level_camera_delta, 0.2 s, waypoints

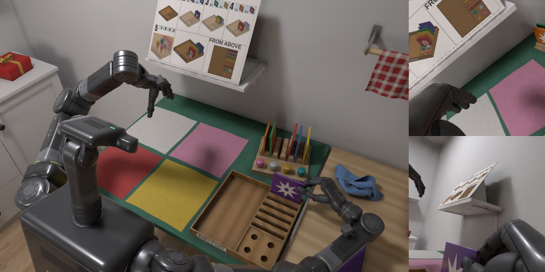R 298 848 672, -75 45 49, -5 -77 63, 0, tips 30 50 120, 16 57 126, 5 44 122, -12 47 120, -27 49 110. L -167 643 875, 0 100 0, -51 0 -86, 96, tips 15 12 123, 21 -106 124, 4 -106 125, -13 -107 122, -28 -104 102. Base. Camera 956, -2 67 74, 100 3 0

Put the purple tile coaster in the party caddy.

R500501500500500501500t491516492i504481493m500500500r500500500l500500500 L500500500
